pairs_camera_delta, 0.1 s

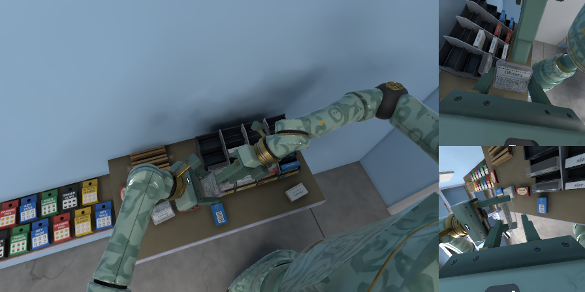R 20 85 723, -69 53 50, 65 16 74, 40. L -21 110 745, 65 14 74, 31 84 -43, 66. Base. Camera 869, 3 -48 -87

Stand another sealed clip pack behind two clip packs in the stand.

R: position x=-3 y=+1 z=+2 rotation rx=-0.3 ry=-0.6 rz=+0.4 | L: position x=+0 y=+0 z=+0 grip=-2 | base forward=+0 left=+0 turn_left=+0.0
